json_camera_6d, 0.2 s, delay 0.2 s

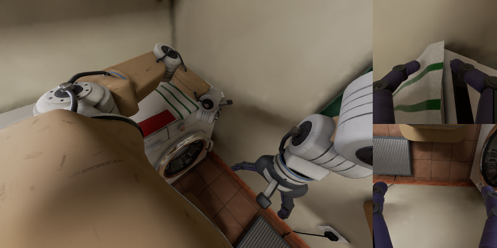R 194 180 346, 0 65 76, -61 -60 52, 126, tips 0 -74 146, 0 74 147. L 176 -148 684, 40 -47 79, 35 87 35, 41, tips 0 29 146, 0 -28 147. Camera 427, 0 -65 -76
{"right": {"position": [0.194, 0.180, 0.346], "rotation": [-0.791, 0.467, -0.396, -0.612, -0.600, 0.515], "gripper": 0.126, "thumb": [0.000, -0.074, 0.146], "index": [0.000, 0.074, 0.147]}, "left": {"position": [0.176, -0.148, 0.684], "rotation": [0.851, -0.134, -0.508, 0.346, 0.871, 0.350], "gripper": 0.041, "thumb": [0.000, 0.029, 0.146], "index": [0.000, -0.028, 0.147]}}

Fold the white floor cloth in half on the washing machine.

{"right": {"position": [0.194, 0.180, 0.346], "rotation": [-0.791, 0.467, -0.395, -0.612, -0.600, 0.515], "gripper": 0.126, "thumb": [0.000, -0.074, 0.146], "index": [0.000, 0.074, 0.147]}, "left": {"position": [0.170, -0.165, 0.680], "rotation": [0.842, -0.163, -0.513, 0.362, 0.877, 0.316], "gripper": 0.041, "thumb": [0.000, 0.029, 0.146], "index": [0.000, -0.029, 0.147]}}
